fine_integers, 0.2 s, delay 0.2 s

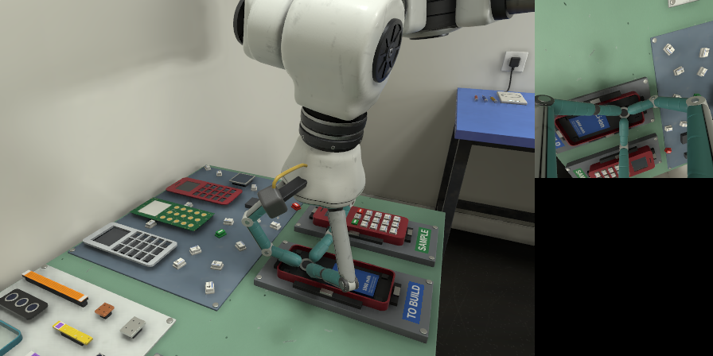R 366 140 795, 17 -6 -98, 92 -34 18, 13, tips 0 -11 166, 12 7 167, -12 7 167. Base. Camera 116 402 1105, 70 -57 -43, -63 -78 -1
36605,14021,79534,24504,17111,1571,1335,0,-1131,16617,1199,692,16710,-1215,708,16664,0,0,0

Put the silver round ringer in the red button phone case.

36569,14023,79495,24499,17116,1567,2029,0,-1714,16733,1412,792,16712,-1428,807,16666,-3,-7,0
